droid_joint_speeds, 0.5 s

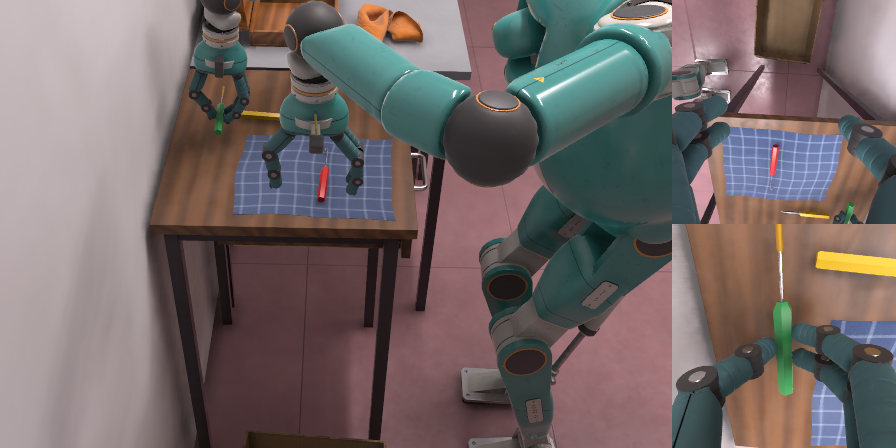R joints 88 28 -60 52 69 -84 -143, 638 -102 816, 8 0 -100, -100 -5 -8, 10, tips 0 -14 145, 12 14 146, -12 13 146. L joints 96 74 -73 111 -84 85 59, 461 231 939, 0 0 -100, 100 0 0, 89, tips 0 54 145, 12 -53 147, -12 -53 147. Torso joints 445. Base. Camera 441 1136 1693, -1 -73 -68, -100 0 2

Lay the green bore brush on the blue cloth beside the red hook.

[-0.21, 0.16, -0.08, 1.29, -0.33, -0.19, 1.13, 1.00, 0.000, 0.000, 0.000, 0.000, 0.000, 0.000, 0.000, 0.000, 0.000, 0.00, 0.00, 0.00, 0.00, 0.00, 0.00, 0.00, 0.29, 0.000, 0.000, 0.000, 0.000, 0.000, 0.000, 0.000, 0.000, 0.000, 0.000, 0.000, 0.000, 0.000]
